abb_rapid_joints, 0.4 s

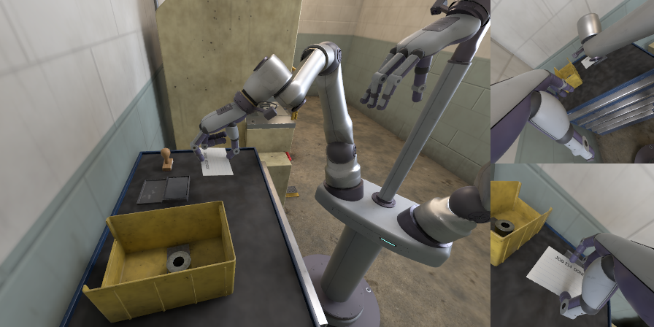R joints -8 12 99 -63 50 68, 554 -363 1109, 8 -7 -99, 85 -52 11, 31, tips 16 14 128, 26 89 130, 6 33 86, -11 29 75. L joints -69 17 67 -29 84 34, 316 -58 1301, 0 0 -100, -87 50 0, 106, tips 17 12 136, 28 -115 137, 6 -116 138, -18 -116 134. Camera 864 33 1437, -61 -56 -57, -70 72 4
T_ROB_R: MoveAbsJ [-8.4,11.9,98.9,-62.6,49.6,67.8], vmax, fine, tool0;
T_ROB_R: g_MoveTo 30.7;
T_ROB_R: Set_thumb [16.1,13.7,128.4];
T_ROB_R: Set_index [26.2,89.2,129.9];
T_ROB_R: Set_middle [5.5,32.6,85.5];
T_ROB_R: Set_ring [-11.0,28.8,75.2];
T_ROB_L: MoveAbsJ [-68.9,17.1,67.4,-29.3,83.6,33.7], vmax, fine, tool0;
T_ROB_L: g_MoveTo 105.6;
T_ROB_L: Set_thumb [16.5,12.1,135.8];
T_ROB_L: Set_index [28.4,-114.9,137.3];
T_ROB_L: Set_middle [5.5,-115.6,137.8];
T_ROB_L: Set_ring [-17.6,-116.0,133.8];

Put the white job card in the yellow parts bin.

T_ROB_R: MoveAbsJ [-15.0,24.9,83.9,-70.4,56.8,72.6], vmax, fine, tool0;
T_ROB_R: g_MoveTo 15.6;
T_ROB_R: Set_thumb [16.9,16.5,128.4];
T_ROB_R: Set_index [26.2,86.1,129.9];
T_ROB_R: Set_middle [5.5,32.5,85.8];
T_ROB_R: Set_ring [-10.9,28.3,75.6];
T_ROB_L: MoveAbsJ [-68.9,17.1,67.4,-29.2,83.6,33.6], vmax, fine, tool0;
